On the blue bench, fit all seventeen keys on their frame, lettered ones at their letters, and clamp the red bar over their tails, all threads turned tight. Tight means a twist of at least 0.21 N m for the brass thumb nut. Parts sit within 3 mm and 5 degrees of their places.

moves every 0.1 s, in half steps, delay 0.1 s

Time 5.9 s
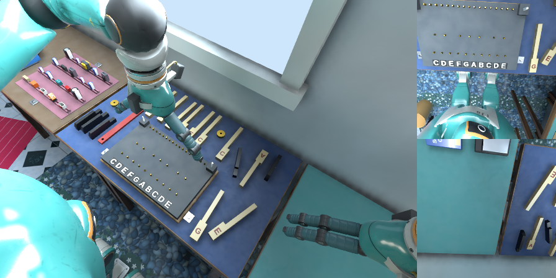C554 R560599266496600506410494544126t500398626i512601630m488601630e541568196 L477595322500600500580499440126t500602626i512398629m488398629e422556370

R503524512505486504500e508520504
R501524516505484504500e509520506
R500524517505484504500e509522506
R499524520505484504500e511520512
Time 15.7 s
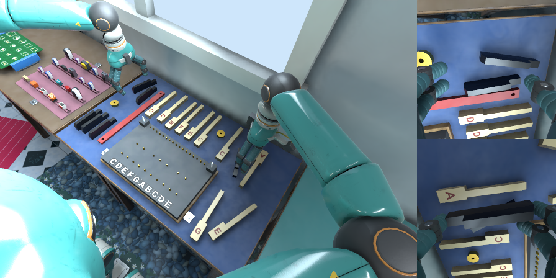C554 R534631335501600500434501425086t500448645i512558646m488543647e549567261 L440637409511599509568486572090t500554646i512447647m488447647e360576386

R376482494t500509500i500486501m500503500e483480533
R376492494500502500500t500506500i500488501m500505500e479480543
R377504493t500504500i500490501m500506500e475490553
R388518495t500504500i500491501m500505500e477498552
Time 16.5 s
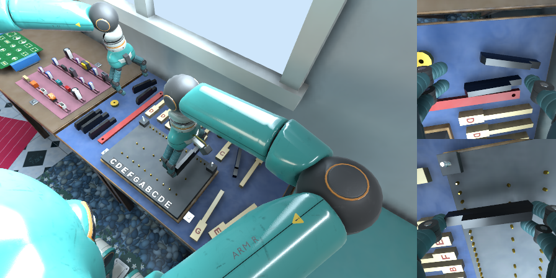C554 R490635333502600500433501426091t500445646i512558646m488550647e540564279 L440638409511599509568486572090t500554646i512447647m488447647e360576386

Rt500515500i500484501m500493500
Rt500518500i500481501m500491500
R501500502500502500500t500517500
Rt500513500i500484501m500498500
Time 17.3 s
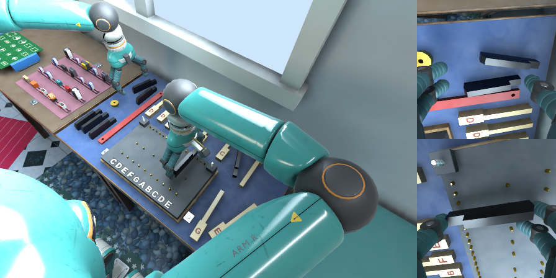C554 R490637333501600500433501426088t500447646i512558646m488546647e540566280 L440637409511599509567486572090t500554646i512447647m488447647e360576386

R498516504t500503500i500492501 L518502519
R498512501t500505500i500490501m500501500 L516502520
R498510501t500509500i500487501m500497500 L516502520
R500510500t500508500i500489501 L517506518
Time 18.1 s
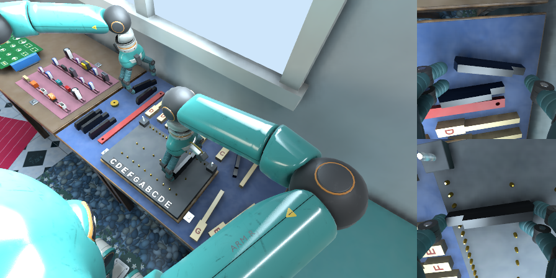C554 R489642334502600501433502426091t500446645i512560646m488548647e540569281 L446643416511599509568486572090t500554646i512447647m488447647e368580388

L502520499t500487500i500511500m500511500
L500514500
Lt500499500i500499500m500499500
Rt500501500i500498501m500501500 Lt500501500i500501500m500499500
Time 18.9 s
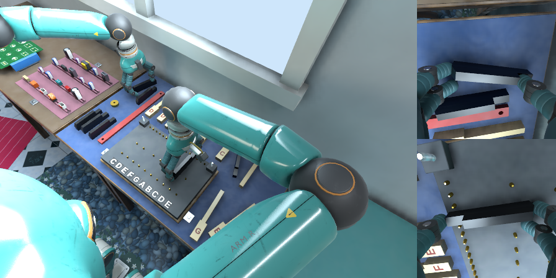C554 R489642334502600501432502426092t500445645i512559646m488550647e540569281 L446647416511599509567486572069t500544645i512454647m488460647e368582388

Rt500505501i500495501m500497500 Lt500484498i500519498m500509499
Rt500509501i500492502m500494500 Li500518498m500506499
Rt500511500i500491501m500492499 Lt500488499i500516499m500501500
Ri500490501m500495500 Lt500492500i500513500m500496501
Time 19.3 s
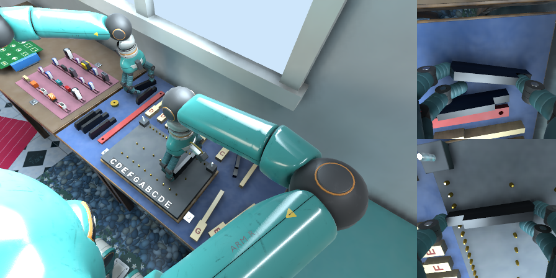C554 R489642334502600501432502426088t500447646i512559646m488547647e540569281 L446647416511599509567486572063t500542645i512453647m488470645e368582388

Rt500507500i500491501 Lt500494500i500512500m500494501
R500502500t500504500i500492501m500502500 Lt500496500i500510500m500494501
Rt500503500i500494501m500503500 Lt500496500
Rt500502500m500504500 Lt500494500i500512500m500499500
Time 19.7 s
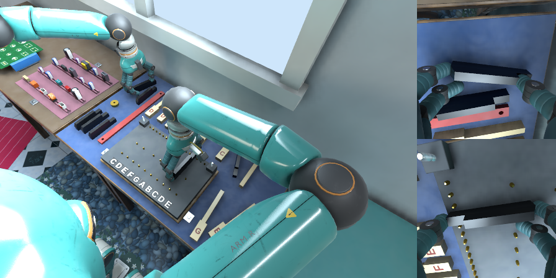C554 R489642334502600501433502426087t500448645i512560646m488544647e540569281 L446647416511599509567486572067t500543645i512453647m488464647e368582388

Rt500501500i500496500m500503500 L501500502t500490499i500515499m500503499
R500500500t500501500i500499500m500499500 L501492502t500486499i500517499m500505499
R500498500t500499500i500501500m500499500 L502480499m500505499e503486501
R500496500t500498500i500502500m500501500e499492498 L505462489t500487499i500515499m500502500e502474499
R500492500t500497500i500503500m500503500 L511450473500498500500t500490499i500514499m500499500e504478499
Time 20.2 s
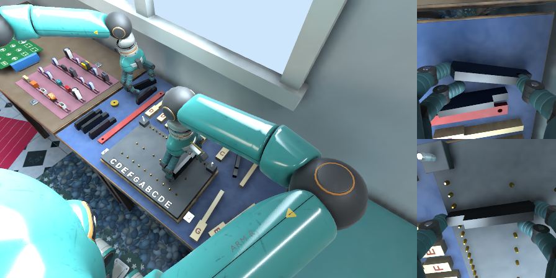C554 R489642334502600501433502426089t500446645i512560646m488545647e540569281 L446646416511599509568486572065t500542646i512453647m488468646e368581388

R501486502t500496500i500504500m500504500 L523444448500494500500t500493499i500513499m500497500e509478499
R500480500t500497500m500511500 L532452423500492500500t500495499i500511499m500496500e519476499
R505458504t500490500i500510500m500518500 L544452408502492499500m500496501e529478500
R512450507t500482500i500516497m500524500 L545464395501492502500m500498501e542484501
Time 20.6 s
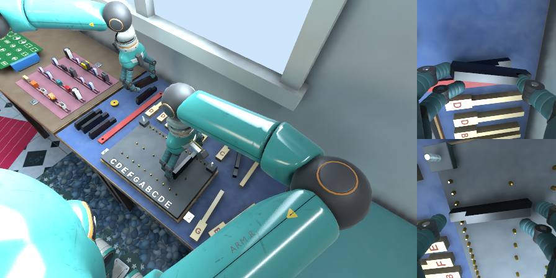C554 R489638334502600501433502426097t500443645i512564646m488550647e540566281 L451634405511599510565485575066t500543645i512453647m488466646e370575388

R541450525500496500500t500477496i500523491m500526495 L546470392499492503500t500490499i500513499m500501500e555482499
R571460544498492501500t500478491i500523487m500524490 L546476392498490501500t500489499i500515499m500503499
R591476557499490503500t500486492i500514491 L549482390500490500500t500488499m500503499
R599496561499488503500t500491494i500504496 L550486392500490500500t500489499i500514499m500502500
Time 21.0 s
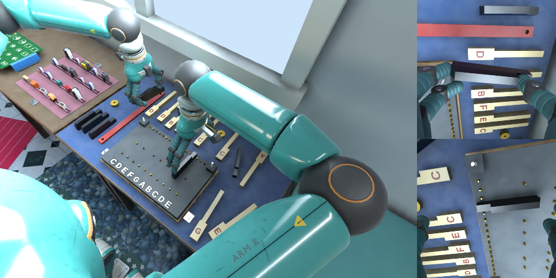C554 R498628339501600501435502424126t500420642i512587639m488579643e540563278 L461627381509599511560486579066t500543645i512454646m488465646e381571388

R599518561498488501500i500497502e497522517 L550488392500490500500t500490499i500513499m500500501
R592540558500490500500e492526524 L548494388500490500500t500492500i500512500m500499501
R571562544500492500500 L548502388500490500500t500493500i500511500m500498500
R545572528 L547508391499492498500t500494500m500498500e592494465
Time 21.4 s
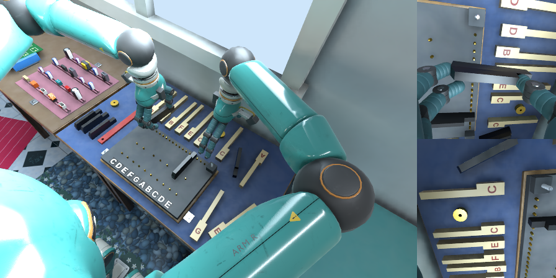C554 R519631352499600499441499419126t500411636i512590637m488588638e540568281 L471625357508599512554485583066t500543645i512453646m488466646e400570385

R523560513502498499500 L542520404498492501500i500511500e585502462
R508538504 L534530422498492501500t500492499i500513499m500500499e572508464
R501518502 L521532452t500490499i500514499m500502500e542516479
L509530477t500489499i500515499e517518493
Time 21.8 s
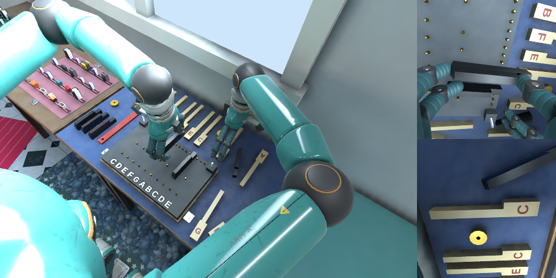C554 R526643356499600499443499418126t500410636i512589638m488588638e540575283 L481629336507599513548486586067t500543646i512453647m488465646e418570377

L503516493
Lt500491499i500513499
Lt500492499m500499500
Lt500493500i500512500
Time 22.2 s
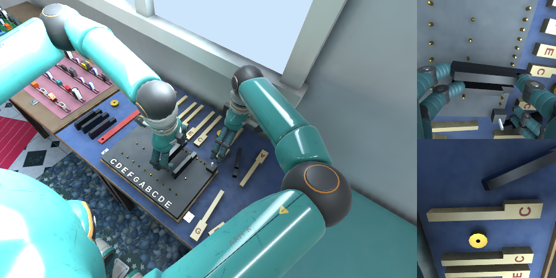C554 R525644356499600499443499418126t500410636i512589638m488588638e540575283 L482633333507599512548486587066t500543645i512453647m488466646e421572376

L498502501t500494500i500511500m500498500
R499508503 L497510502m500498500
R501516504 L496518501t500492499i500513499m500499500
R501524502 L496524501t500490499i500514499m500501500
R500524500t500504503i500494504m500495503 L497524499t500488499i500515499m500503500
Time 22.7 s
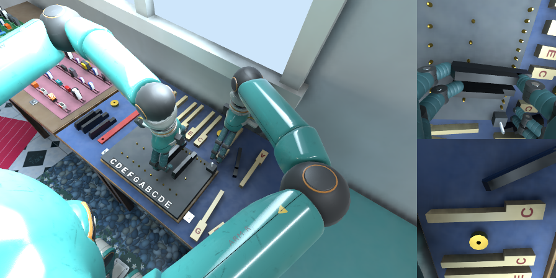C554 R526646356499600499443499418126t500410636i512589638m488588638e539576284 L481635333507599512548486587067t500543646i512453647m488465646e421573376

R500520500t500505503 L500518500t500489499
R500514500t500505503i500494504m500495503 L500512500t500492500i500511500m500501500
Rt500504503i500495503m500496503 L500510500t500498500i500504500m500499500
L500508500t500501500i500499500m500497500
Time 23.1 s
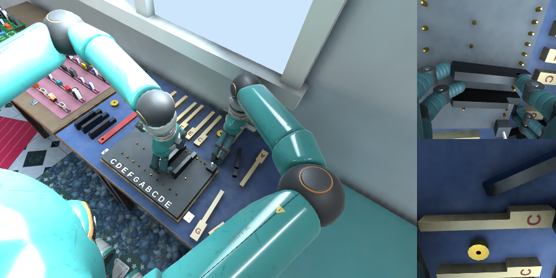C554 R526650356499600499443499418126t500415639i512583641m488584640e539579284 L481639333507599512548486587065t500543646i512453647m488467646e421576376

Rt500499499i500499500m500501499 L500506500
Rt500504502i500495502m500497501
Rt500510504i500490504m500493503 Li500501500
Rt500515506i500487505m500490504
hold
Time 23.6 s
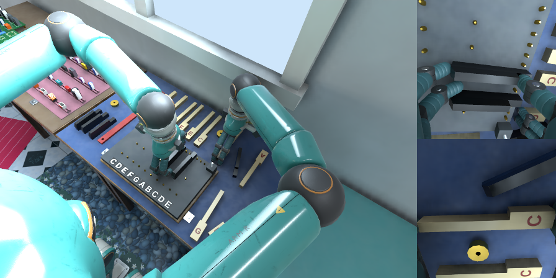C554 R526650356499600499443499418126t500416640i512581642m488581642e539579284 L481640333507599512548486586069t500544646i512452647m488464646e421576376

Rt500513506m500491504 Lt500499500
Li500502500
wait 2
Lt500498500
Rt500516506i500485506m500489504 Lt500503500i500497500m500495500
Rt500523508i500480507m500484506 L501500502t500510500i500490500m500484500
Ri500479507m500483506 L501498502t500511500i500489500
Rt500524509i500478508m500482507 L500496500t500510499i500495500m500489500
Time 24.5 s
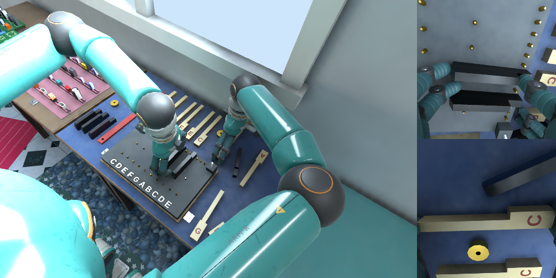C554 R526650356499600499443499418126t500417640i512581642m488580642e540579284 L481640333507599512548486586076t500547646i512449647m488459646e421577376

Rm500482506 L500492500t500502500i500501500
Rt500524508 L500486500t500499500i500505500
Rt500522508i500480507m500485506 L501480502t500501500i500501500m500495500
R500492500t500519507i500483506m500487505 L502466511t500511500i500491500m500487500
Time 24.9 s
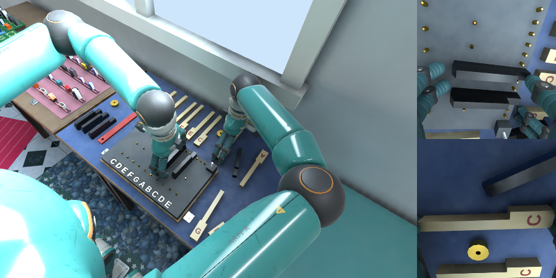C554 R526650356499600499443499418126t500417640i512580643m488580643e540579284 L481638333507599512548486587090t500555645i512445647m488449647e421576376

R500478500t500518507i500484506m500488505 L503456527498502501500t500520500i500482500m500482500
R499454503t500516506i500485506m500489504 L506466559495506503500t500523497i500479497m500475496
R494434499t500515506i500486506m500490504 L507488589493508504500t500524491i500475490m500474490
R476420485t500514506e501452487 L508510608492510506500t500517491i500482491m500482491
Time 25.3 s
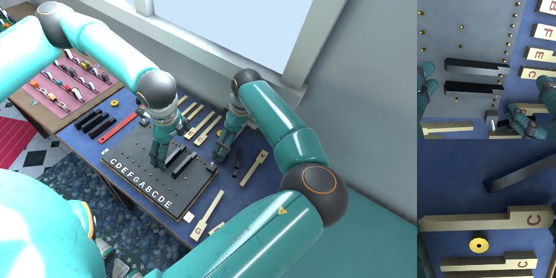C554 R526645356499600499443499418126t500417640i512581643m488580642e540576284 L482631340506599510550488586126t500573645i512429646m488430646e417572378

R452420467m500490504 L508524613492512506500t500509495
R424444448t500513506i500487505m500491504 L508536613493512504500t500505497
R402474433 L509542610493512504500
R394498429497500499500m500492503e503480486 L510542597493510504500t500501499
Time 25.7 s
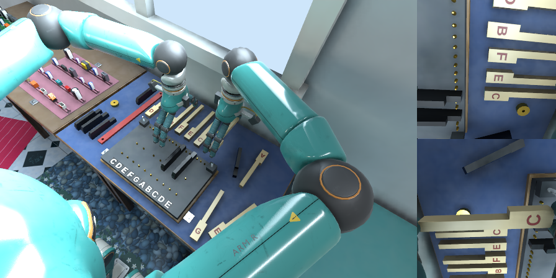C554 R515630350500600500443500418126t500416640i512581643m488580643e541567279 L483635364503600504557495582126t500589637i512412638m488412638e409577382

R394510429t500513505i500489504e498484497 L509540581496508505500
R402518433t500512505m500493503e494492506 L504532555498506504500
R415522441i500490504e493498512 L502522532
R439522459t500515506i500487505m500491504 L503510512
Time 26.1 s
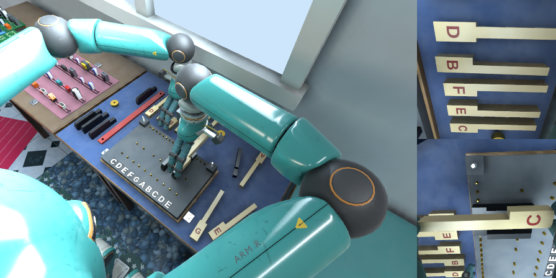C554 R493631334501600500443500418126t500416640i512581643m488580642e541564278 L485644382499600499562502578126t500590636i512412638m488412637e410583382

R463520477t500518507i500484506m500487505
R483510490t500519507i500483506 L500500500
R495502496t500520508i500482507m500486506
R500500500499498503500m500486505
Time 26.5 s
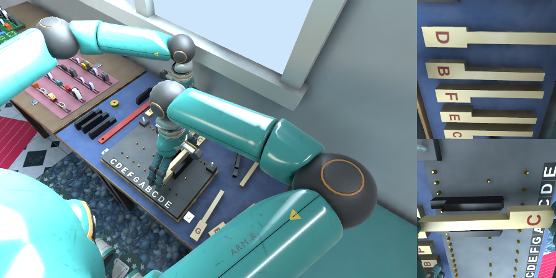C554 R484634328500600499443500418126t500417640i512581643m488580643e539564280 L485645383499600499563501578126t500590636i512412638m488412637e410583382

hold
Rt500517507i500484506m500488505
Rt500514506i500486505m500491504 L500502500
Rt500513506i500488505 L497506499
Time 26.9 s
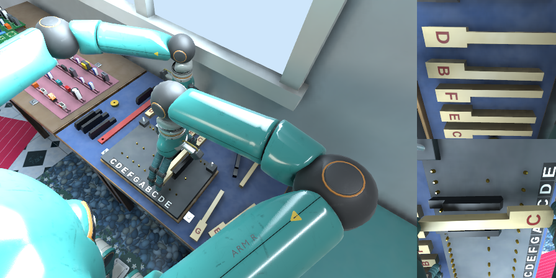C554 R483634328499600499444499417126t500417640i512580643m488580643e540565280 L485645383499600499563501578126t500590636i512412638m488412637e410583382

R501502502t500512505m500492503 L497514499
R501508502t500512505i500489504m500493502 L497520499
R500516500t500511505i500490504m500494502 L500524500t500495504i500504503m500503503
R499518498 L500520500t500494504i500505503m500504503
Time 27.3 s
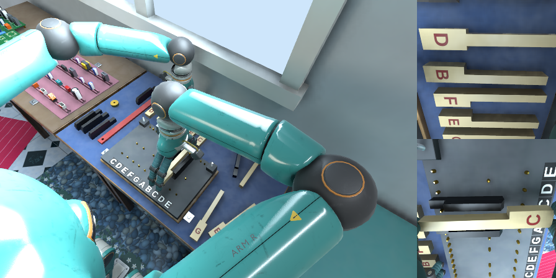C554 R484635329499600499444499417126t500416640i512581643m488580643e540565280 L485647383499600499562501578126t500590636i512412638m488412637e410584382

R500518500501500502500t500515506i500487505m500491504 L500514500t500494504i500505503m500505503
R500516500t500517507i500486506m500489505 L500508500t500495503i500505503m500506504
R500516500i500485506 Li500504503m500505503
R498514501 Lt500496502i500502501m500502501
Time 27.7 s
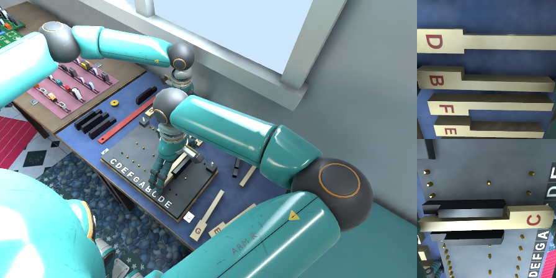C554 R484639328498600500444499417126t500417640i512581643m488580642e540568280 L485651383499600499562501578126t500584640i512416640m488416641e410586382

R500512500t500516506 Lt500486506i500509504m500509504
R500512500t500514506i500486505m500490504 Lt500477508i500517506m500516506
R500510500i500487505m500491504 Lt500477508i500518506m500517506
Rt500513506 Lt500477508i500519507m500518506
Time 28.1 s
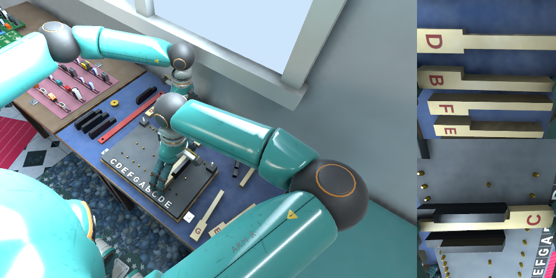C554 R483642328498600500444499417126t500417640i512581643m488580643e540569281 L485650383499600499562501578126t500582641i512417641m488418642e410586382

Ri500488505 Lt500476508i500520507m500519506
Rt500512506m500492503 Lt500475509m500519507
Rt500512505i500489504m500493502
Rt500511505i500490504m500494502
hold
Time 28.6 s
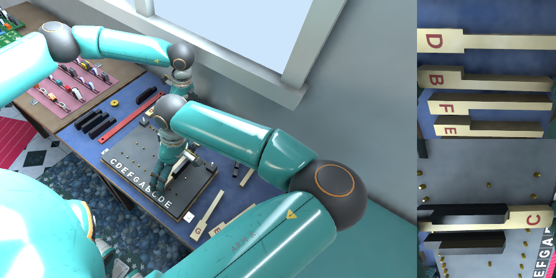C554 R483642328499600500444499417126t500416640i512581643m488580643e540570281 L485650383500600500562501578126t500582642i512418641m488419642e410586382

Rt500509504i500492503m500495502 Lt500476508m500517507
Rt500503501i500497501m500498501
Rt500499500i500501500m500501500
R500496500t500498499i500502499m500502499 Lt500478507i500518507m500517506
R500492500t500497498i500503498m500503498
R501486502t500496497i500504497m500504497
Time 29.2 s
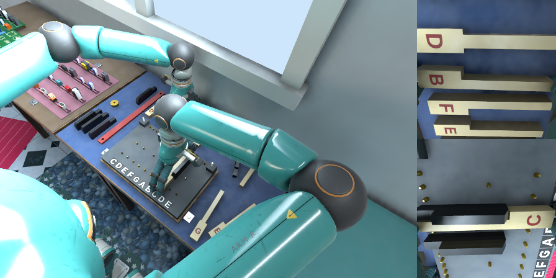C554 R483642328498600500444499417126t500414639i512583642m488582642e540570281 L485650383500600500562501578126t500581642i512418641m488418642e410586382

R501480502t500507504i500494503m500497502
R506466501500508500500t500513507i500488506m500490506
R512456504499522498500t500513507e499468488 L500500500e498502501
R529462507499550498500t500510504i500490503m500489504e504468481 L500492500e498492501
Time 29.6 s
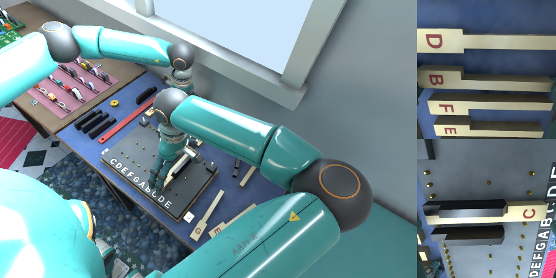C554 R484637329498600500442499419126t500418641i512580643m488581642e540567280 L485650383499600499562501578126t500581641i512418641m488419642e410586382

R543474510500576500500t500507502i500492502m500489502e510480472 L499480498
R554484512500590500500i500494501m500493501e510484472 L501460490
R557492513499598498500t500504500i500495500m500495500 L499446474
R558496514499602498500 L495440446
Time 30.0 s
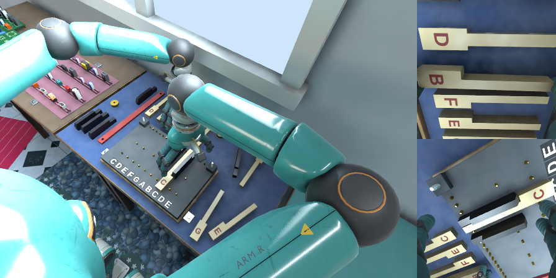C554 R493631331499600500409499458121t500429646i512568647m488567647e542562275 L485646382499600499562501578126t500581641i512418641m488419642e410583382

R558502514499602498500t500503500 L491446415t500480507m500516506
R559506513499602498500t500501500e507494481 L491456393
R559508513500602500500t500509503i500492502m500492502 L490468384500498500500
R558510514500602500500t500501500i500499500m500499500 L489480380
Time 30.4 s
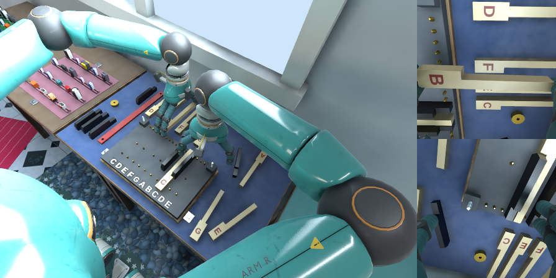C554 R506631334500600500406500534115t500433646i512565647m488565647e544561270 L483634365500600500563500578126t500581641i512418641m488419642e410577382

R558514514499602498500t500505501i500496501m500496501 L491488379500498500500
R558518514499602498500t500497498i500504499m500503499e503500493 L490500389m500515506
R557522513500598500500i500503499m500503499e501498497 L491506405
R551524511502588499500e503508498 L494512434
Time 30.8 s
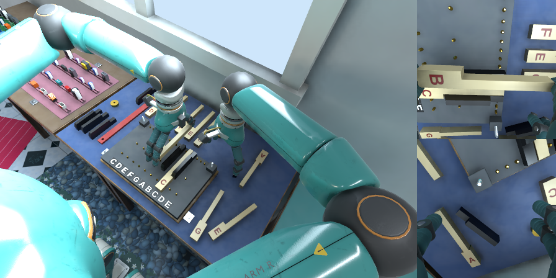C554 R519634337500600500457500590108t500437647i512562647m488562647e545562268 L481632339500600501561500579126t500581641i512418641m488419642e416574379

R543530510499574498500e504516499 L497514463t500481507
R527528508500550500500e503512501 L500510486
R512522504500526500500
R506512501
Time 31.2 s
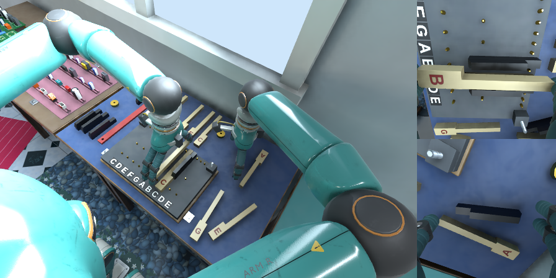C554 R528640339500600500511500599113t500434645i512565646m488564647e546564268 L480634329499600500561500579126t500581641i512418641m488419642e421576376

hold
hold
hold
hold
R500512500 L497502499t500481507i500517507m500513505
